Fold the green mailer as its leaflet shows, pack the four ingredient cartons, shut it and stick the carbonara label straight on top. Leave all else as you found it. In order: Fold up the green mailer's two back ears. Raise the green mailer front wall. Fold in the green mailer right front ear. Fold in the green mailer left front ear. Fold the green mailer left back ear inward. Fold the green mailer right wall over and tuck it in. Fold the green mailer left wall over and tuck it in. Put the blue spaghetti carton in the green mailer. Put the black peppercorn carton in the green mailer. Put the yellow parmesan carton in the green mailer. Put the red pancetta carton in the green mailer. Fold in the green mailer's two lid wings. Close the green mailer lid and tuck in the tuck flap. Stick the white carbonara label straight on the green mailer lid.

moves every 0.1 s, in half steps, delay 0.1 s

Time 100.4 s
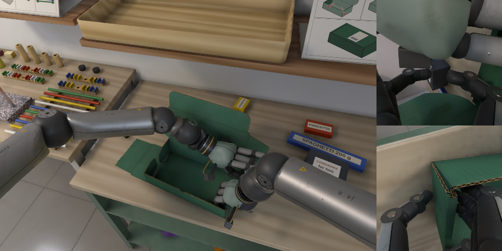C548 R521686333484596524412475541024t500479644i523522646m500521647r477521646e577587265 L535666344580546462462589526021t500520628i523400631m500481631r477401632e403618356

hold
Rr500501500
hold
Lt500518504
Lt500517504
hold
hold
Lt500516504
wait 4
R503502503 L496536502t500515504
hold
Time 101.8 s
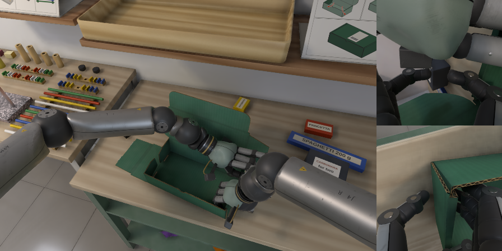C548 R521686333484596524412475541030t500476644i523523646m500523647r477523646e577587265 L535666344580546462461589526022t500521629i523400631m500481631r477401632e404618356

hold
hold
R503502501t500502500i500497500m500496499r500497500 Lt500515504
R506502504t500504500i500496500m500494499r500495500
Rm500495500 Lt500514504
